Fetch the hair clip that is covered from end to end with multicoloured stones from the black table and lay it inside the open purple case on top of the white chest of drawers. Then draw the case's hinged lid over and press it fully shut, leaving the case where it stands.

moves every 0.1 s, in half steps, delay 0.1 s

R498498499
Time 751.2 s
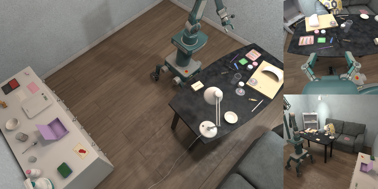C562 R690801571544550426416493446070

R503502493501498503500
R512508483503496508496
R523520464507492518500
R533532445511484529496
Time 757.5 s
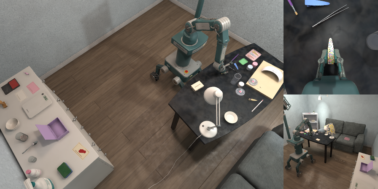C562 R684863502558580517528500404016

R497472501
R500448500500502500500
R503424499499504502500
R506400501499508502500
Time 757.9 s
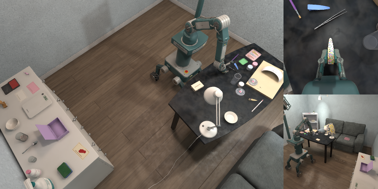C562 R684855502558580517527500404016

R509386500501510498500
R515380496500510496500
R522380495501510494500
R527384494502510495500
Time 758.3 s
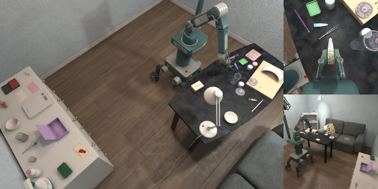C562 R686834501559580513521500402016

R526394492502508496500
R520420494500504500500
R512450497498502504500
R505476498499502502500
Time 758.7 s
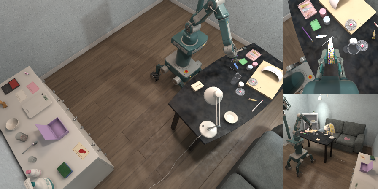C562 R692811499560579509515500401016

R500490500
hold
hold
B500499499
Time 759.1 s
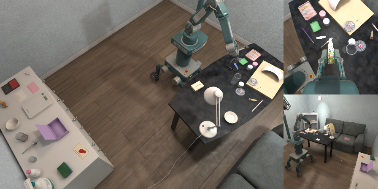C562 R693810499560580509515500401016

B499493493
B498482482
B496468469
B494455458
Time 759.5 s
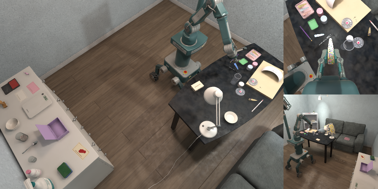C562 R683810492560580505510500400016

B493446449
B491442444
B490440440
B490441440
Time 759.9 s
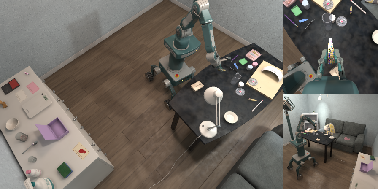C562 R641810466561579496493500400016

R503498503 B491445443
B492451450
B494460458
B496470469
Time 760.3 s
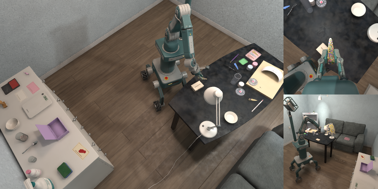C562 R602810451559579486477500403016

B498482481
B500492491
B503492491
B508481481
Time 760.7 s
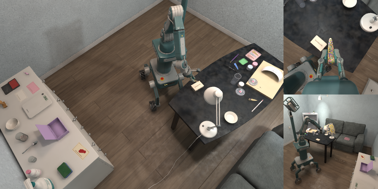C562 R593810447558580483473500404016

B512465468
B516452457
B518445449
B519442444
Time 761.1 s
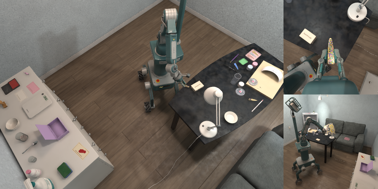C562 R561810432556580476461500408016

B519443443
B517447446
B516452451
B513460459
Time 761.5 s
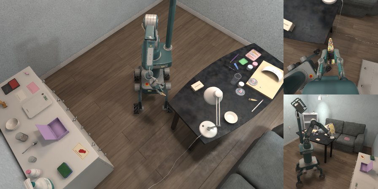C562 R516810418551579468447500415016

B510471469
B506483481
B503494492
B505496493
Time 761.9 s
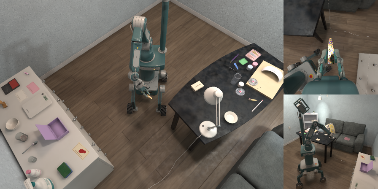C562 R499810414549579464441500419016

B513491485
B522482475
B529474466
B535469458
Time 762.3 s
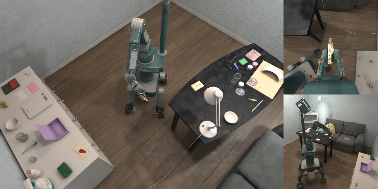C562 R488810408546580462437500423016

B540465451
B544462445
B547459440
B549458437
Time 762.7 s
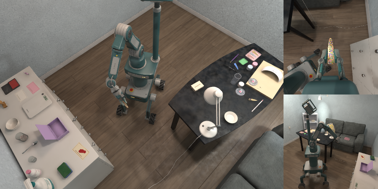C562 R443810394539579454424500435016

B550457436
B550456436
B548457438
B546460441
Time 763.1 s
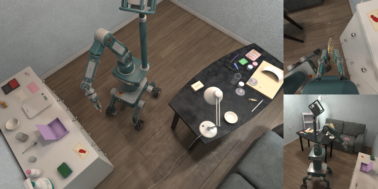C562 R393810388530579447413500451016

B542464446
B538468452
B532473459
B526478467
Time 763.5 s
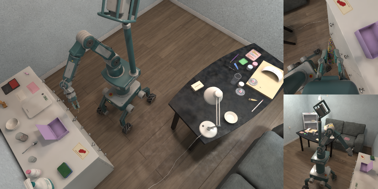C562 R358810390522579443407500464016

B519485476
B511491486
hold
hold
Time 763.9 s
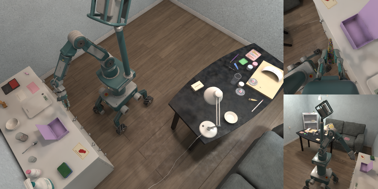C562 R342810393519579442405500470016

R496500489 B500500500
R482506477
R466514458
R454518440
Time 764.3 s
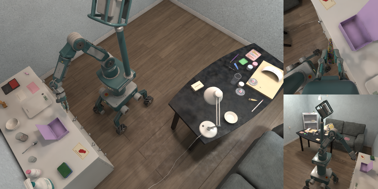C562 R339812387518580442405500469016

R447522432
R442526428
R443532426
R446536430
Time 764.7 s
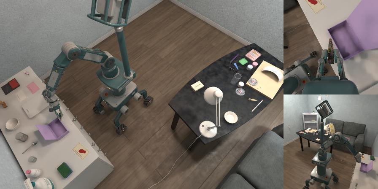C562 R326819371519580443405500469016

R450540436499502502500
R455540443
R468532459
R480520476
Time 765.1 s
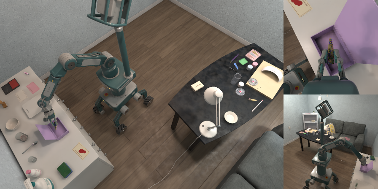C562 R316828359518580443405500470016

R492508490
hold
hold
R505502498
R508512493
